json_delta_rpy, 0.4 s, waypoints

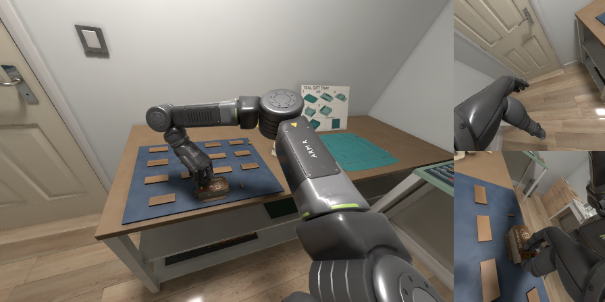R 464 -227 77, 0 0 -100, -89 -45 0, 21, tips 15 29 124, 24 65 126, 7 65 125, -10 40 66, -22 39 59. L 405 449 289, 0 0 -100, -100 0 0, 96, tips 15 12 123, 21 -106 124, 4 -106 125, -13 -107 122, -28 -104 102. Base. Head -38 30. Camera 151 -54 472, 59 -53 -61, -60 -79 11

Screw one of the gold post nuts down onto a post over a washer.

{"right": {"position": {"x": -0.4, "y": 0.6, "z": 0.1}, "rotation": {"roll": 0.0, "pitch": 0.0, "yaw": -0.1}, "grip": 0.11, "thumb": {"thumb_x": 0.0, "thumb_y": 4.0, "thumb_z": 1.0}, "index": {"index_x": 0.0, "index_y": -7.6, "index_z": 0.1}, "middle": {"middle_x": 0.0, "middle_y": -5.0, "middle_z": 0.0}, "ring": {"ring_x": 0.0, "ring_y": 0.0, "ring_z": -0.2}, "little": {"little_x": 0.1, "little_y": 0.0, "little_z": 0.1}}, "left": {"position": {"x": -0.3, "y": 0.7, "z": -0.2}}}
